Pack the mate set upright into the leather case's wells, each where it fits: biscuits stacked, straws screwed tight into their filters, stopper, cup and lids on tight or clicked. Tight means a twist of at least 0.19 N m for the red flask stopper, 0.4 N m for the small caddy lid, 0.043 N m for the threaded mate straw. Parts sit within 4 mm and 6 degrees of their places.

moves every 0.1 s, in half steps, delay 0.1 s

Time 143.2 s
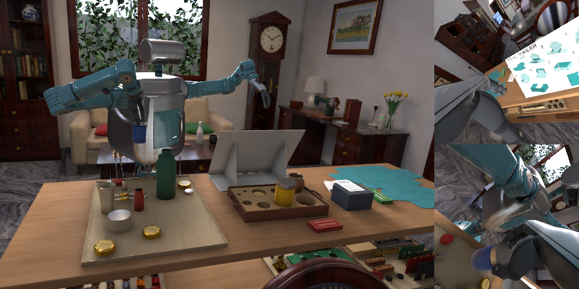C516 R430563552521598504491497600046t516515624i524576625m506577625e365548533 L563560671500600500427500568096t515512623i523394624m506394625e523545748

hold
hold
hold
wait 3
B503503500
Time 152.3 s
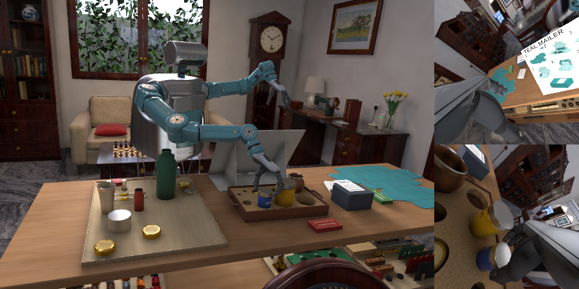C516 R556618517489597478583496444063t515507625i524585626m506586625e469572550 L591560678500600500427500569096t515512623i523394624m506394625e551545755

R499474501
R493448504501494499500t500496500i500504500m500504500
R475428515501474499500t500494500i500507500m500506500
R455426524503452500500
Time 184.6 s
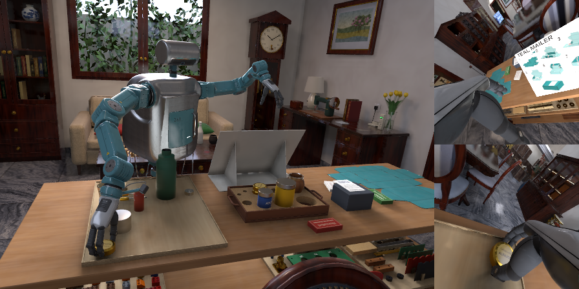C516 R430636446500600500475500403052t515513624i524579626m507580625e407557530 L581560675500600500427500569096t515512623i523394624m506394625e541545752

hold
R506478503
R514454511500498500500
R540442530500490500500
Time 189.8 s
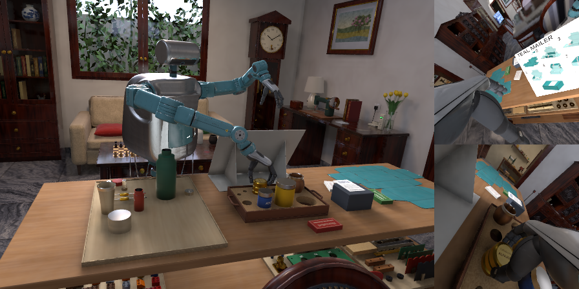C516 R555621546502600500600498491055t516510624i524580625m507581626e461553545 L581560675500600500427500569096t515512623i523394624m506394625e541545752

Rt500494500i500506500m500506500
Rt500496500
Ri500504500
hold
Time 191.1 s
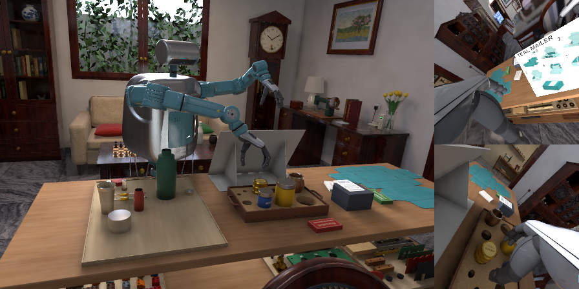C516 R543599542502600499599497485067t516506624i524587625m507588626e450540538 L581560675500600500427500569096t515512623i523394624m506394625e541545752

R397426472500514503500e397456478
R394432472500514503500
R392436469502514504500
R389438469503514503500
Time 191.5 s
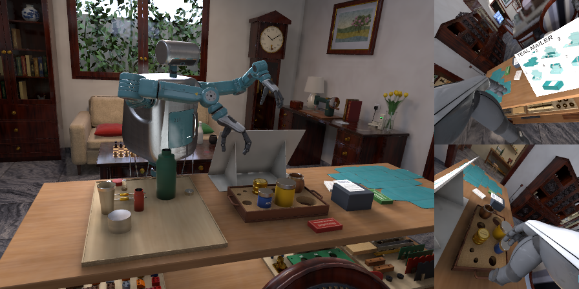C516 R522584536502600499597498475067t516506624i524587625m507588626e428531533 L581560675500600500427500569096t515512623i523394624m506394625e541545752

R387444468500512503500
R389452469500512503500
R393460471500512503500
R400476472502512504500
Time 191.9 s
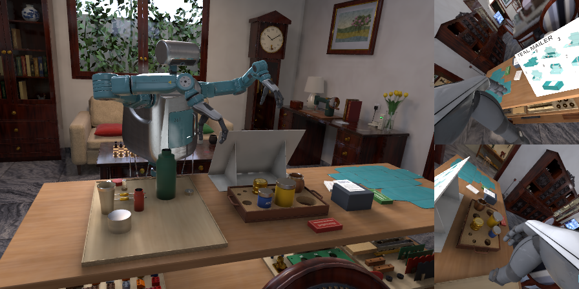C516 R497572529501600499594499465067t516506624i524587625m507588626e401534532 L581560675500600500427500569096t515512623i523394624m506394625e541545752

R413492476502510504500
R437512482500506503500
R461526488
R481522493501502501500
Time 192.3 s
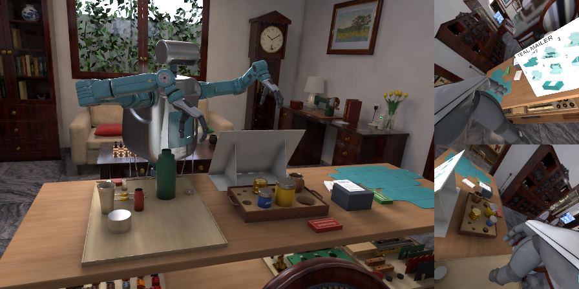C516 R483573525500600500592499461067t516506624i524587625m507588626e390539534 L581560675500600500427500569096t515512623i523394624m506394625e541545752

hold
hold
hold
B500500498
B500500492
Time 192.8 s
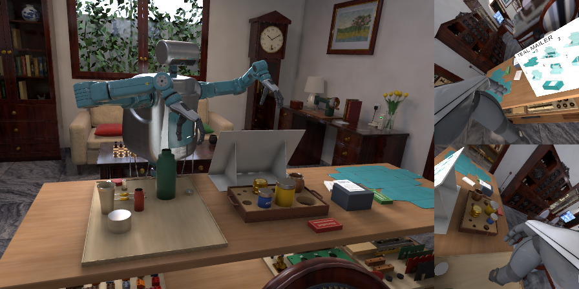C516 R482575525500600500592500460067t516506624i524587625m507588626e388541535 L581560675500600500427500569096t515512623i523394624m506394625e541545752

B500500484
B500500475
B500500467
B500500459
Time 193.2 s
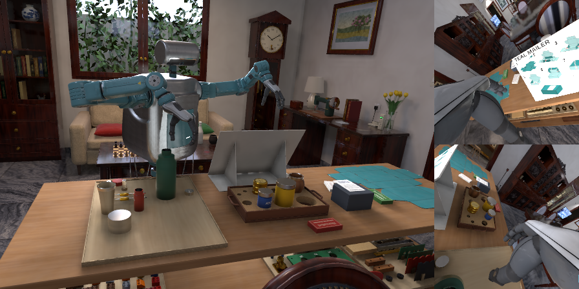C516 R474575522500600500589500455067t516506624i524587625m507588626e382541537 L582560666500600500431500573096t515512623i523394624m506394625e545545747

B500500452
B500500445
B500500439
B500500433
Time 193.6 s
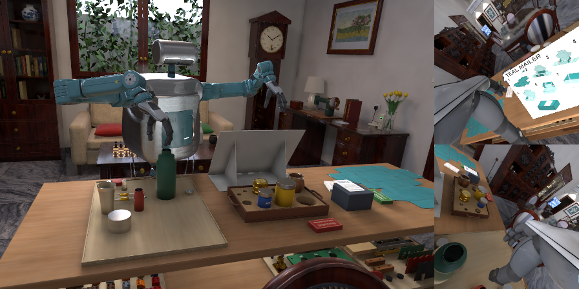C516 R451575518500600500581500442067t516506624i524587625m507588626e365541546 L580560644500600500443500582096t515512623i523394624m506394625e555545730

B500500429
B500500425
B500500422
B500501420
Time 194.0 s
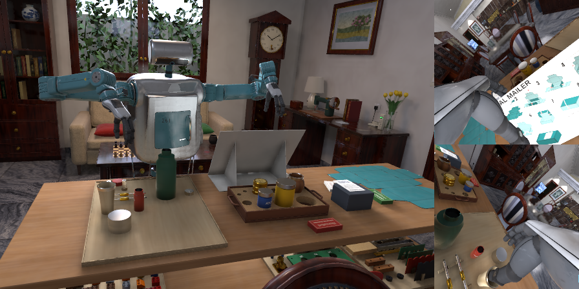C516 R419575518500600500566500425067t516506624i524587625m507588626e341541563 L572560612500600500463500593096t515512623i523394624m506394625e567545703

B500501419
B500500418
B500500419
B500500421
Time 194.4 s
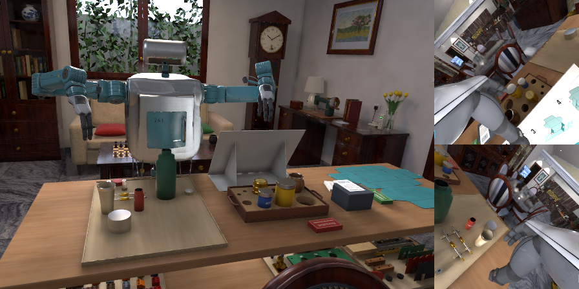C516 R383575526500600500546500411067t516506624i524587625m507588626e319541589 L555560580500600500487500599096t515512623i523394624m506394625e572545669

B500500423
B500500426
B500500431
B500500436
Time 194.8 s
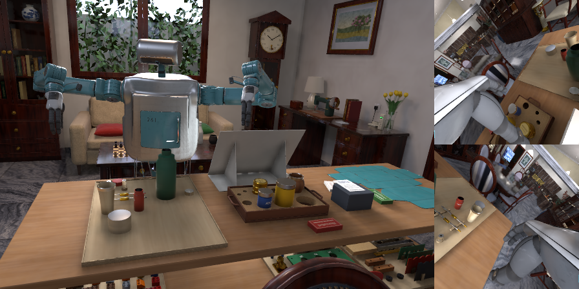C516 R352575542500600500524500403067t516506624i524587625m507588626e304541619 L532560554500600500510500599096t515512623i523394624m506394625e569545636

B500500442
B500500448
B500500455
B500500462
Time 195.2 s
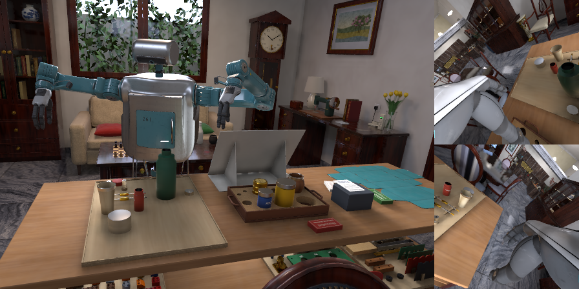C516 R332575558500600500507500400067t516506624i524587625m507588626e298541643 L511560539500600500527500596096t515512623i523394624m506394625e562545613

B500500470
B500500478
B500500487
hold
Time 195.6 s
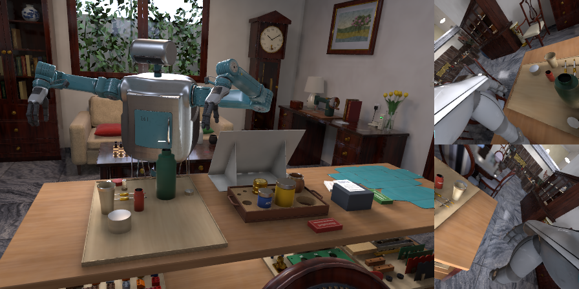C516 R324575566500600500499500400067t516506624i524587625m507588626e297541656 L501560533500600500535500594096t515512623i523394624m506394625e556545601

hold
L497502499
L477508493
L453514484
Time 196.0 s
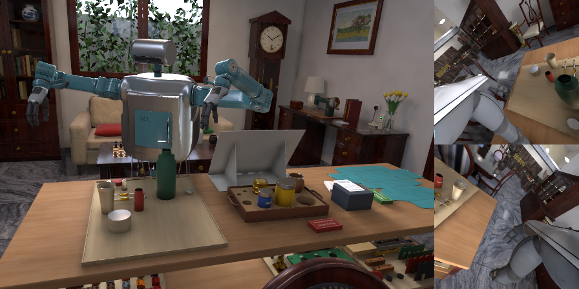C516 R324575567500600500498500400067t516506624i524587625m507588626e297541657 L500561533500600500535500594096t515512623i523394624m506394625e556545600

L424524473500502500500
L403532464t500498501i500506501m500503500
L391538461500502500500t500492501i500511501m500508500
L386540461500504500500t500488501i501507501m500512500
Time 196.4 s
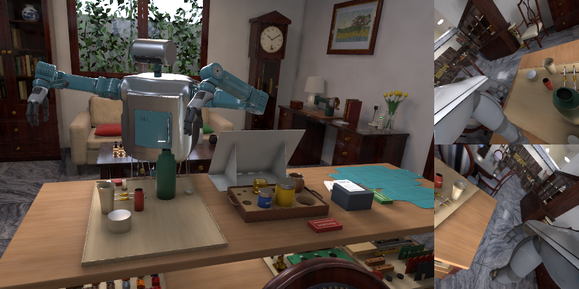C516 R324575567500600500498500400067t516506624i524587625m507588626e297541657 L483566527500600500536500593096t515511623i523399625m506396625e549546589

L386542461t500489501i501505500m500510500e423508431
L388542460498502501500t500498501i500504500m500505500e419506437
L389542462498502501500t500502499m500502500
L389544462498504501500t500502498
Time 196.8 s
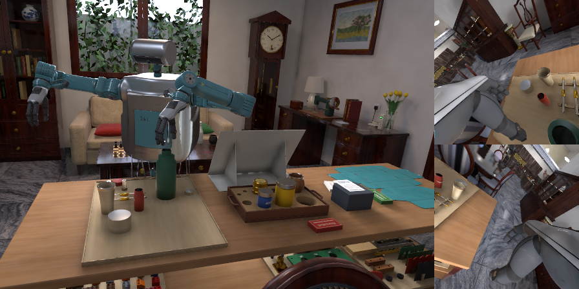C516 R324575567500600500498500400067t516506624i524587625m507588626e297541657 L460575518500600501538499593079t515501626i524407626m506407625e533548574

L389546462t500499499
L391550461498504501500t500497500
L392554460t500497501i500502500m500503500
L396556463498502501500t500490501i500506500m500506500
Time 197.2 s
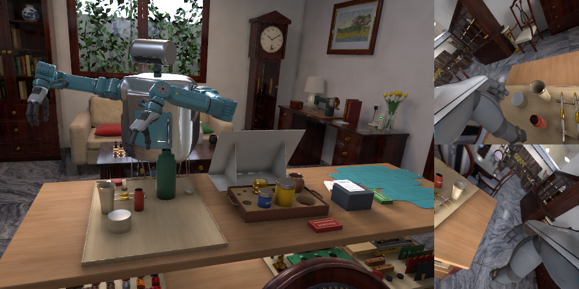C516 R324575567500600500498500400067t516506624i524587625m507588626e297541657 L437584510500600501540499592078t515500625i524408626m506407625e513552564

L407556467498502501500t500498500i500501500m500501500e408514486
L420552472t500492500i500503500m500503500
L438550475498502501500t500504499i500496500m500497500
L452552482
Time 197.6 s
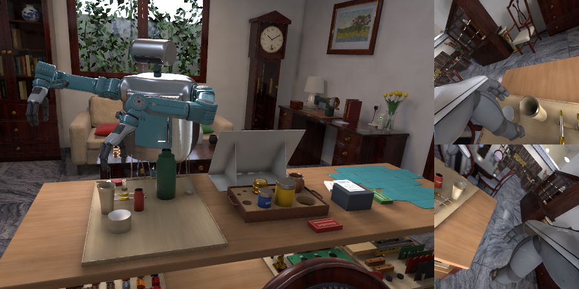C516 R324575567500600500498500400067t516506624i524587625m507588626e297541657 L418596504500600501541499591067t516493625i524411626m506411625e494555561

L470550487
L484542494
L497526497
hold
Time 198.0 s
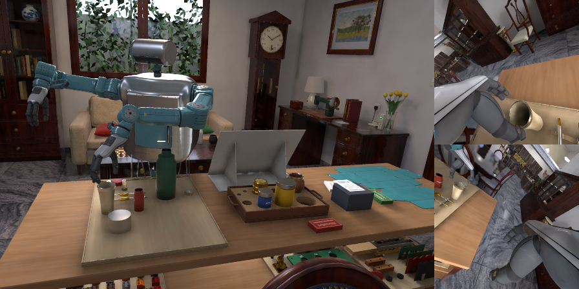C516 R324575567500600500498500400067t516506624i524587625m507588626e297541657 L412605502500600501542499591076t515498624i524408626m506408625e485560562

hold
L500500500
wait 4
L498500501
hold
hold
hold
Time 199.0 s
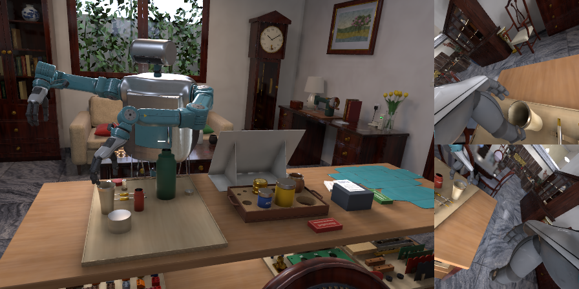C516 R324575567500600500498500400067t516506624i524587625m507588626e297541657 L412606502500600500542500591076t515498624i524408626m506408625e485561562

L500516500
L498534501t500497500i500502500m500503500
L498538501t500496500i500501500m500501500
L497530499t500487500i500505500m500506499
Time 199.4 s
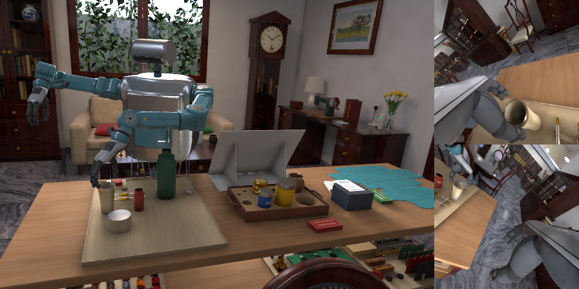C516 R324575567500600500498500400067t516506624i524587625m507588626e297541657 L412610502500600500542500591073t516497624i524409626m506410625e485562562

L500526500t500498500i500503500m500502500
L500522500t500490500i500505500m500506500
L502518499t500504500i501500500m500499501
L500516500
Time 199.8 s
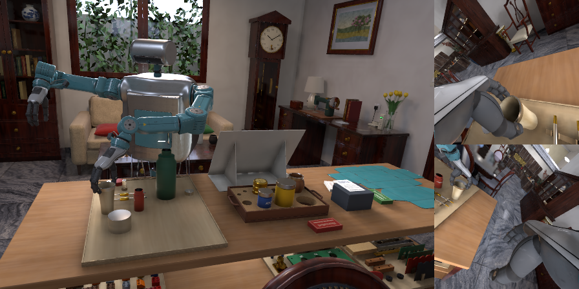C516 R324575567500600500498500400067t516506624i524587625m507588626e297541657 L412615502500600500542500591060t516489625i524413626m506414625e484565563

L500510500i500499500
hold
hold
Lt500495500i500504500m500505500
hold
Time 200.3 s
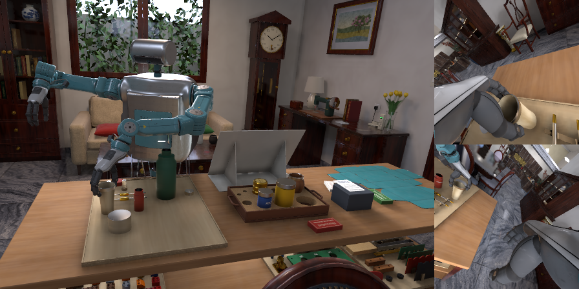C516 R324575567500600500498500400067t516506624i524587625m507588626e297541657 L412617502500600500542500591067t515494624i524412626m506412626e484566563

Li500504500m500505500
Lt500496500i500505500m501505500
Lt500496500m501505500
Lt500496500i500505500m500506500
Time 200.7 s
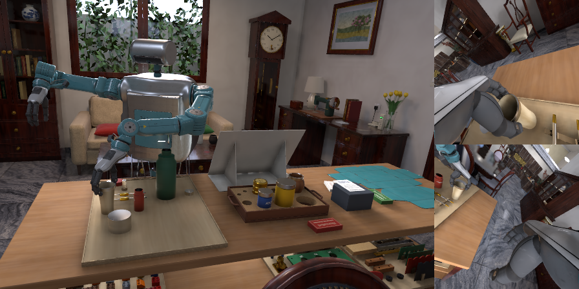C516 R324575567500600500498500400067t516506624i524587625m507588626e297541657 L412617502500600500542500591055t516488624i524418626m506419626e484566563

Lt500501500i500505500m500501500
Lt499500500i500501500m500501499
Lt500488499i499504499m500506498
Lt501476496i499508498m500511497
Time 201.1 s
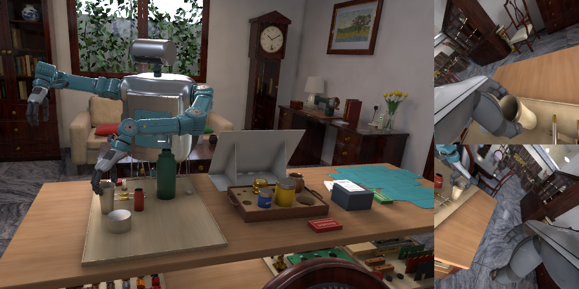C516 R324575567500600500498500400067t516506624i524587625m507588626e297541657 L412617502500600500542500591054t515489625i524421626m507421625e484566563

Lt502469493i499513498m499514496
Lt502471494m499514496
Lt502471494i499515498m499517496
Li499516498
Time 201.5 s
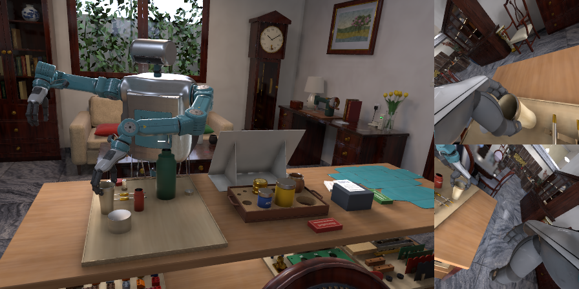C516 R324575567500600500498500400067t516506624i524587625m507588626e297541657 L412617502500600500542500591050t515486624i524421625m506421625e484566563

Lm500516496
hold
hold
L500474500
L500444500
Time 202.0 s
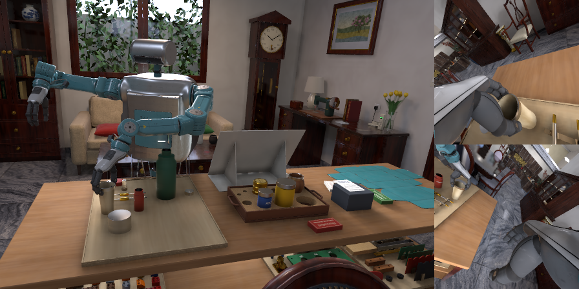C516 R324575567500600500498500400067t516506624i524587625m507588626e297541657 L412617502500600500542500591049t515486624i524422625m506422625e484566563

L500416500e505452491
L500406500
L500398500
L500404500
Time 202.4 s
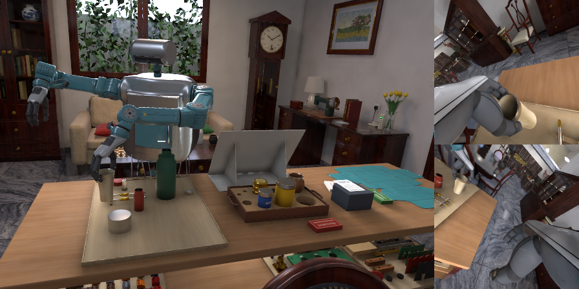C516 R324575567500600500498500400067t516506624i524587625m507588626e297541657 L412602502500600500542500591049t515486624i524422625m506422625e485558561

L500420500
L500442500
L500468500
hold
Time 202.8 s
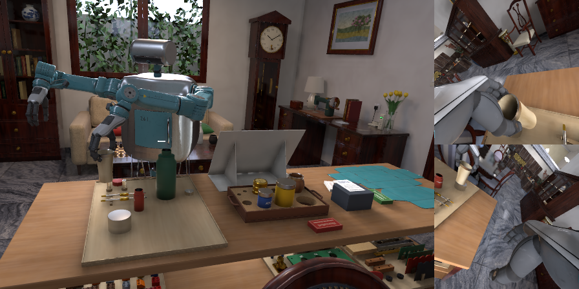C516 R324575567500600500498500400067t516506624i524587625m507588626e297541657 L412585502500600500542500591049t515486624i524422625m506422625e484550561

Lt503470493i498515497
hold
hold
B498504500
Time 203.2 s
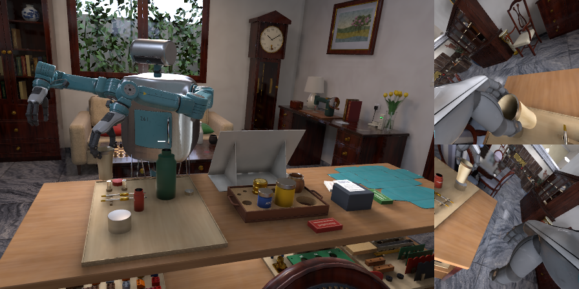C516 R324575567500600500498500400067t516506624i524587625m507588626e297541657 L412584502500600500542500591049t516486624i524422625m506422625e484550561

B493515500
B486529501
B480540503
L507496501 B477545504
